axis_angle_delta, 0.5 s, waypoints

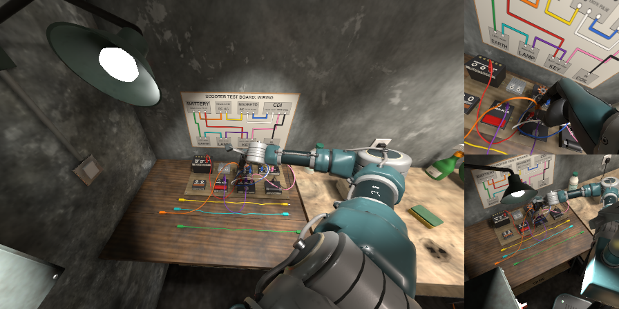R 501 -423 176, 20 16 -97, 67 -74 2, 0, tips 14 37 124, 16 57 126, 7 45 63, -10 43 56, -22 42 51. Base. Camera 117 -59 718, 58 -47 -66, -63 -77 0

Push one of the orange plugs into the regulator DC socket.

position: 10.3 -0.3 -1.8; rotation: 0.64 -0.76 -0.10 22.1; thumb: 0.7 3.2 -1.6; index: 0.6 -3.2 -1.7; middle: 0.0 0.0 0.0; ring: 0.0 0.0 0.0; little: 0.0 0.0 0.0
